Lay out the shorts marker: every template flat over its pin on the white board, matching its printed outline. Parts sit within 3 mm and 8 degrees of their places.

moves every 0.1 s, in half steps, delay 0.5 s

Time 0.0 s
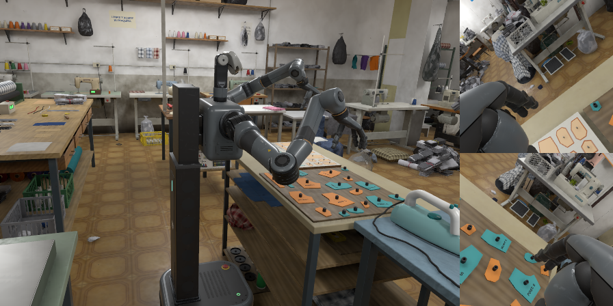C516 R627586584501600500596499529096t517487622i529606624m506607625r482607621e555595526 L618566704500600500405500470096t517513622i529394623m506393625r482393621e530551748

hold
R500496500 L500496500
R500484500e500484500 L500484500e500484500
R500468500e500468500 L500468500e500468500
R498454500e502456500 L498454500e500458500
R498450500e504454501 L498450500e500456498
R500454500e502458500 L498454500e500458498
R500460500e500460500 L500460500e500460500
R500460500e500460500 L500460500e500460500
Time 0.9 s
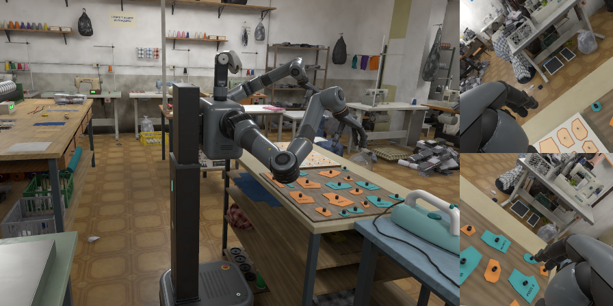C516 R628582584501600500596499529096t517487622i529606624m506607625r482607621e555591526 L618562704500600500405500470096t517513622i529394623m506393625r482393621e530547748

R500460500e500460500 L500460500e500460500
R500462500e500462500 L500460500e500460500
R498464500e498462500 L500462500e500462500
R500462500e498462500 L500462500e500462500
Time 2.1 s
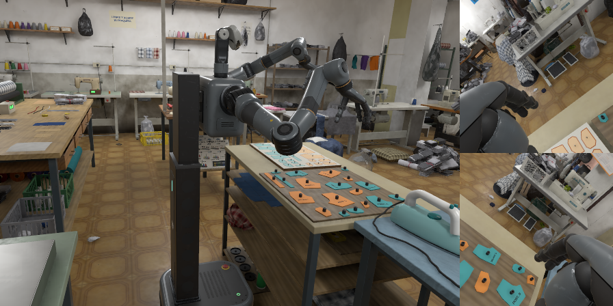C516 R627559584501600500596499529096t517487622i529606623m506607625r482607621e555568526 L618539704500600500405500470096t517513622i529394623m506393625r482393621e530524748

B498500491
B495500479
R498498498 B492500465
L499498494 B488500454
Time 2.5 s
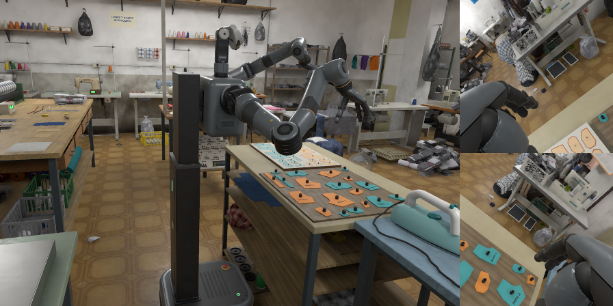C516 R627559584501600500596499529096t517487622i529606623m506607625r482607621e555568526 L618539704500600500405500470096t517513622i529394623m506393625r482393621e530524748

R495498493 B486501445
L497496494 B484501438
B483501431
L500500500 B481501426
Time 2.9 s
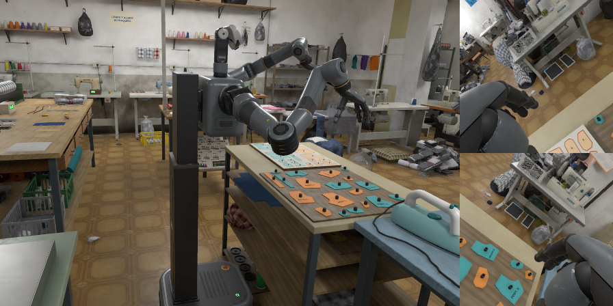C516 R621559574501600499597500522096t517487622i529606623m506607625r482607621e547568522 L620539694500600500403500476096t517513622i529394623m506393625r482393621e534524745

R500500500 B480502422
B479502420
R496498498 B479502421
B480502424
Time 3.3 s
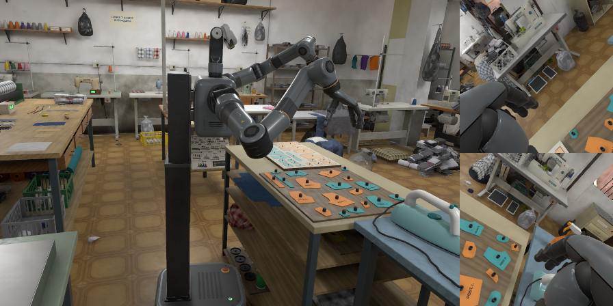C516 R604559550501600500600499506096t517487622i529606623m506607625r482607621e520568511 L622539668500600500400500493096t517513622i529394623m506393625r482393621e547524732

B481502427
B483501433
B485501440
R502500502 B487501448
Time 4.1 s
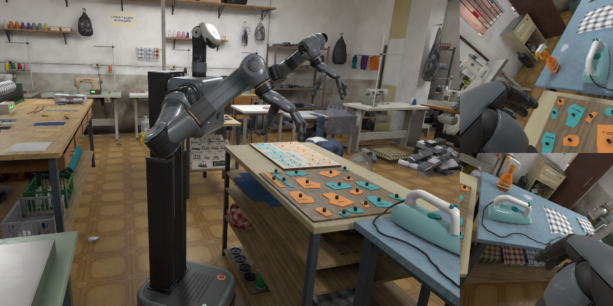C516 R537559504501600499592499461096t517487622i529606623m506607625r482607621e448568505 L607539601500600500407500538096t517513622i529394623m506393625r482393621e568524694

R508500503 L505502505 B504500491
B515500479
R502500498 L502502496 B527500459
B536498442
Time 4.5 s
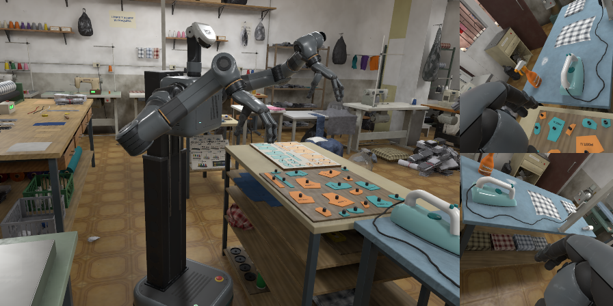C516 R523559499501600499588499453096t517487622i529606623m506607625r482607621e431568509 L600538590501600500411500546096t517513622i529394623m506393625r482393621e570524684

R502508486 B542497430
L500502488 B545497428
B544497433
B540498440
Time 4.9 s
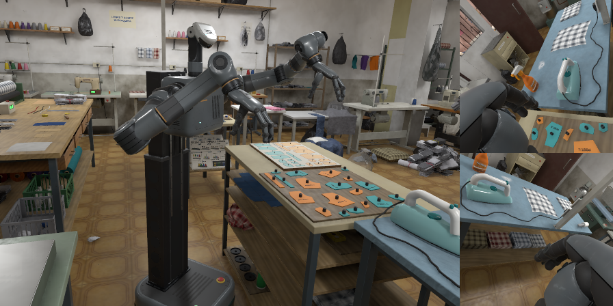C516 R521558495500600499586499449096t517487622i529606623m506607625r482607621e430568507 L603538582501600499413501550096t517513622i529394623m506393625r482393621e577524676

B532498452
R499496506 L499498506 B520499469
R499496506 L499496508 B509499486
R499496508 L498494512
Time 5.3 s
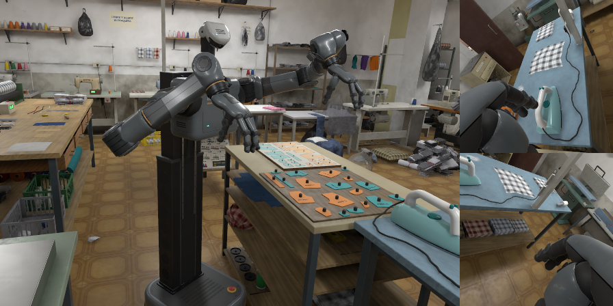C516 R508559472500600500574500433096t517487622i529606623m506607625r482607621e420568505 L605539541500600500425500566096t517513622i529394623m506393625r482393621e599524640

hold
R501496506
hold
L501504494
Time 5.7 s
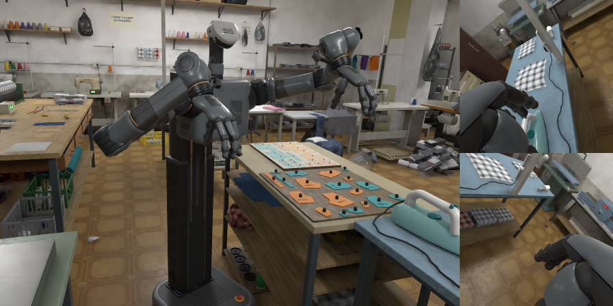C516 R499559462500600500567500425096t517487622i529606623m506607625r482607621e415568505 L603539520500600501433500574096t517513622i529394623m506393625r482393621e607524620

hold
hold
hold
hold
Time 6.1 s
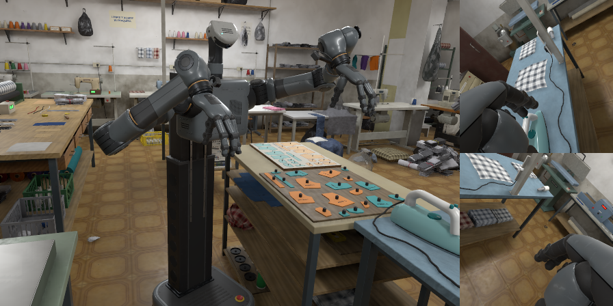C516 R500558464500600499567499426096t517487622i529606623m506607625r482607621e416568504 L604539523500600500432500574096t517513622i529394623m506393625r482393621e607524621

B500500500
L499502496500500502500
L491502493495500507500
L481504490490498513500
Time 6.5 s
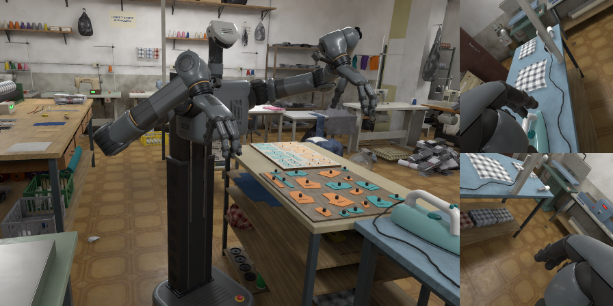C516 R500559464500600499567499426096t517487622i529606623m506607625r482607621e416568504 L604539523500600500432500574096t517513622i529394623m506393625r482393621e607524621

L472506484485496522500e501504504
L462506479482494530500e503504510
L453502474477492539500e503508506
L443498470475488549500e505516509
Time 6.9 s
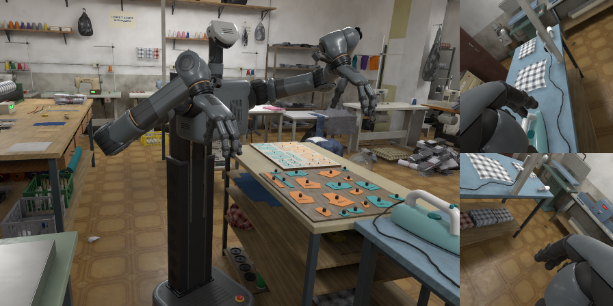C516 R500559463500600499567499426096t517487622i529606623m506607625r482607621e416568504 L603539522498600499432500574096t517513622i529394623m506393625r482393621e607524621

L439492470474484559500e505518509
L435482469473482571500e505518511
L435470469473478581500e506520517
L441456470476472592500e506522517
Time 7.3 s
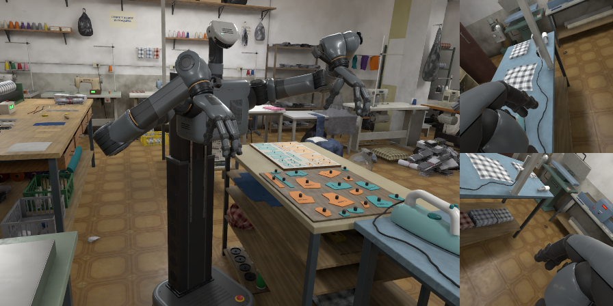C516 R500559463500600499567499426096t517487622i529606623m506607625r482607621e416568504 L594540517477596485430495571096t517513622i529394623m506393625r482393621e608526622

L453444474478468604500e506526517
L471434476483466615500e506528519
L495428477490462624500e505528521
L523428479495462630500e504524519
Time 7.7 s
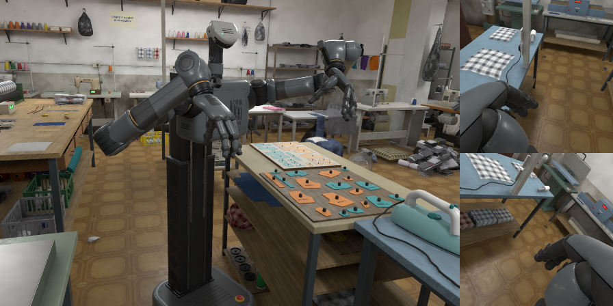C516 R500559463500600499567499426096t517487622i529606623m506607625r482607621e416568504 L579535509438569462429472564096t517513622i529394623m506393625r482393621e609530624

L551434480500460639500e504530519
L581448484503460646500e503530523
L606470488507460650500e503526525
L630500493509460652500
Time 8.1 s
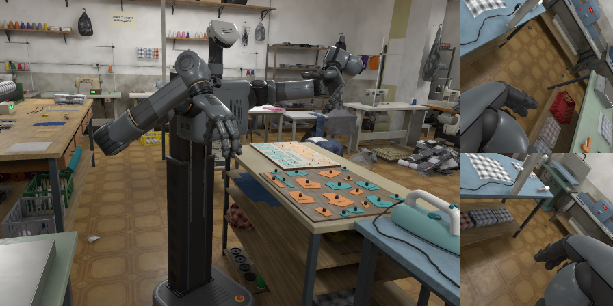C516 R500559463500600499567499426096t517487622i529606623m506607625r482607621e416568504 L572519502422500437456429555096t517513622i529394623m506393625r482393621e610535628

L641530500508458654500
L644562507508456654500
L639592516507456652500
L630620527505454646500
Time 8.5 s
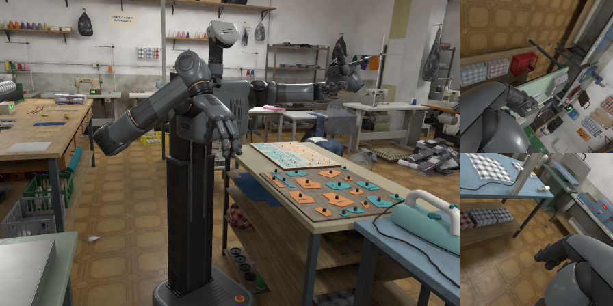C516 R500559463500600499567499426096t517487622i529606623m506607625r482607621e416568504 L590506498479443420528418550096t517513622i529394623m506393625r482393621e610540632

L614640539504450640500
L593652548503444633500e497516524
L571658558504442624500e497512522
L557652572502438611500e497512524
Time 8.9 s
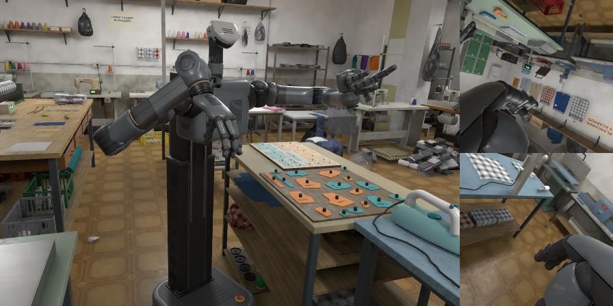C516 R500559463500600499567499426096t517487622i529606623m506607625r482607621e416568504 L623519500560474425573481565096t517513622i529394623m506393625r482393621e610545637

L549640587501432601500e494518531
L538626598502430591500e494516531
L524612598504434579500e492518533
L510598592505438567500
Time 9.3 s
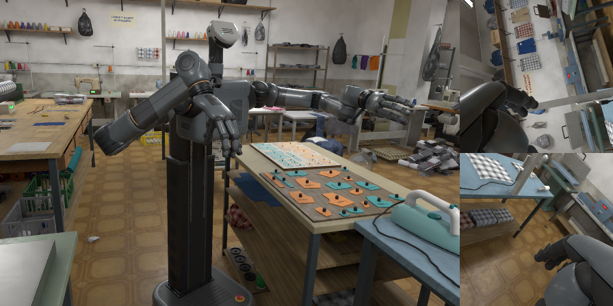C516 R500559463500600499567499426096t517487622i529606623m506607625r482607621e416568504 L644553511575548454530538588096t517513622i529394623m506393625r482393621e610550642

L501582583507444555500
L495568572506452545500
L490554559508462535500
L490540545507470525500
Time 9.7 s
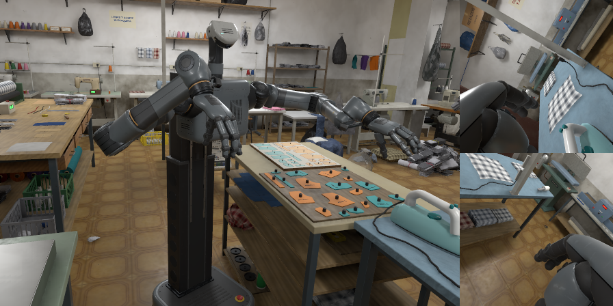C516 R500559463500600499567499426096t517487622i529606623m506607625r482607621e416568504 L651583532540590484458533584096t517513622i529394623m506393625r482393621e608554649

L494528533506478517500
L495516520505488511500
L497504508501496504500
L500500500
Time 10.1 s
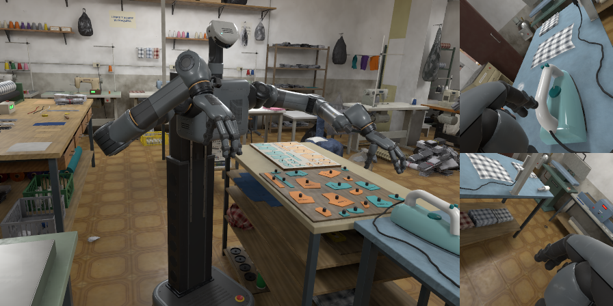C516 R500559463500600499567499426096t517487622i529606623m506607625r482607621e416568504 L649599548509600497423509563096t517513622i529394623m506393625r482393621e607555654

hold
hold
hold
Lr500501500
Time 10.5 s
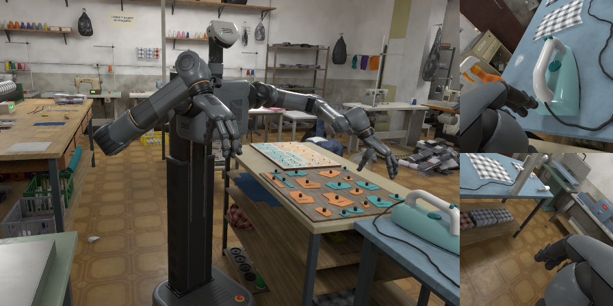C516 R500559463500600499567499426096t517487622i529606623m506607625r482607621e416568504 L648603553500600500416500554096t517513622i529394623m506393625r482393621e606555655

Lr502518501
Lr504548490
Lr505563462
Lr503548450
Lr501521459
hold
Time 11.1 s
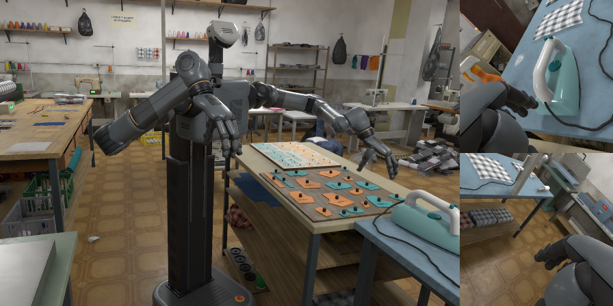C516 R500559463500600499567499426096t517487622i529606623m506607625r482607621e416568504 L648603553500600500416500554096t517513622i529394623m506393625r482397622e606555655

Lr500501494
R500498500 L500500502500498500500t500498501i500502501m500502500r500499496
R494486501500504500500 L501508504500492500500t500493502i499507501m500508500
R488474502500506500500 L503518506500486500500t500489502i499511501m500512500
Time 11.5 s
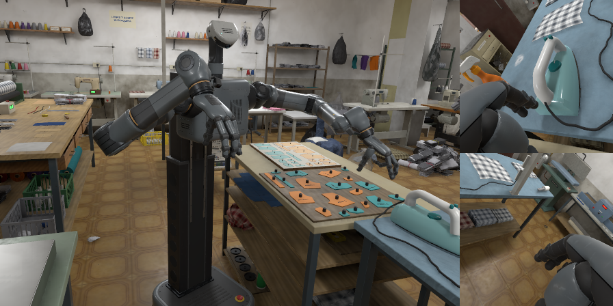C516 R500559463500600499567499426096t517487622i529606623m506607625r482607621e416568504 L648603553500600500416500554096t517513622i529394623m506393625r487461575e606555655

R477464503500510500500e488474498 L509524511500480500500t500490501i499512500m500512500
R467462504500512500500e475462505 L512524516500474500500t500488500i499511500m500512500
R457468505500514500500e466466514 L514522520500472500500t500490500i499512500m500512500
R453478506500514500500e465476520 L515522524502472500500t500490500i499512500m500512500
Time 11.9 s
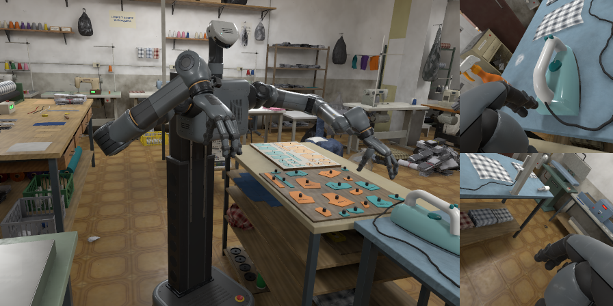C516 R499558463500600499566499425096t517487622i529606623m506607625r482607621e416567504 L648603553500600500415500552096t517511623i529397624m506396625r487460568e606556655

R451488508500514500500e464486526 L517522524502470500500t500488500i499512500m500512500
R451496506500514500500e466494528 L517522522500470500500t500489500i499512500m500512500
R453500506500514500500e468498528 L519522523500472500500t500490500i499512500m500512500
R453500506500514502500e472500527 L519524525500472500500t500491500i500505500m500505500
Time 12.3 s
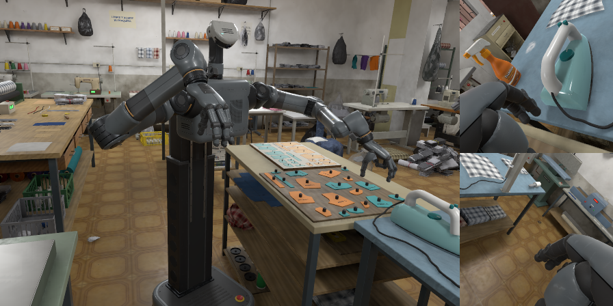C516 R493550464500600499560499420096t517487622i529606623m506607625r482607621e412561505 L650609556500600499407500536069t517497624i527412625m506411625r487460567e606559654

R451498508500514502500e472500529 L519522525500470498500t500491500i500504500m500505500
R451500508502514500500e472500531 L517522524502472498500t500496499i500504499m500503499r500500499
R451500506502514500500e472500531 L515522524502472500500t500500499i500502500m500502500
R451500506500514500500e474500531 L517522522500472500500t500499500
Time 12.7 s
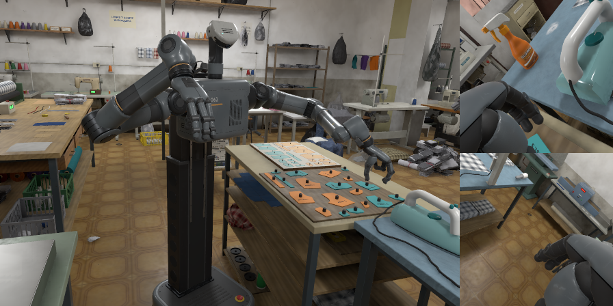C516 R482549466501600499551499414096t517487622i529606623m506607625r482607621e404560511 L654613561499600500401500515041t517484624i526427625m506426625r487460567e606561654

R453500506500514502500e474502531 L519522523500472500500t500489498i500504499m500504499r500500498
R453500508500514502500e476500531 L517522522500472500500t500500501i500499500m500501500r500500501
R451498508500514500500e475498535 L517522524500470500500t500499500i500501500m500501500r500500501
R451500506500514500500e475496537 L517524524502470500500t500503501i500498501m500499501r500500501
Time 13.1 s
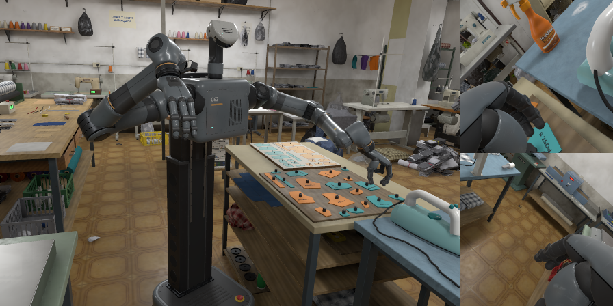C516 R472549467500600499541499409096t517487622i529606623m506607625r482607621e398560517 L658618567500600500400500494029t517477623i525432624m506431624r487460567e605564652

R451500506500514500500e477496535 L517522522502472500500
R453500506500514500500e480498534 L517522522500472500500i500499500
R457498507500514502500e480492534 L517522522500472498500
R461498505500514502500e482488532 L519522525500470498500
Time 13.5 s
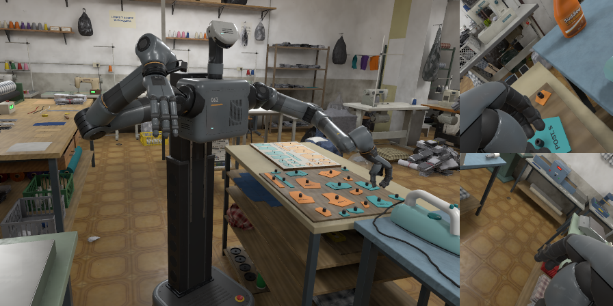C516 R461549469500600499532499405096t517487622i529606623m506607625r482607621e393561525 L662623572500600500404500472026t517474623i525432624m506432624r487460567e605567650

R471500504502514500500e482488528 L517520522500470500500
R479500503502514500500e488488519 L516518520500472500500
R490500501e493494509 L510524513500472500500
L509530511500472500500
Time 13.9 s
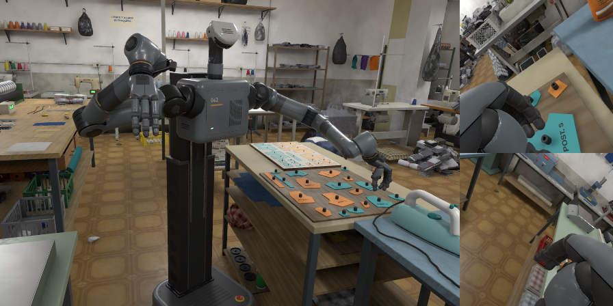C516 R451549470500600499521499402096t517487622i529606623m506607625r482607621e388560532 L666628577500600500412500453027t517475624i525432625m506432625r487460567e604570647

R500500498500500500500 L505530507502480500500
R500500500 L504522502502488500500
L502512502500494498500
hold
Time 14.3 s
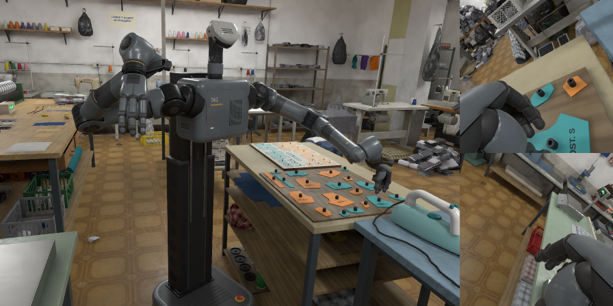C516 R447549471500600499513499401096t517487622i529606623m506607625r482607621e385558537 L669633581500600500424500434027t517475624i525431625m506432625r487460567e604573643

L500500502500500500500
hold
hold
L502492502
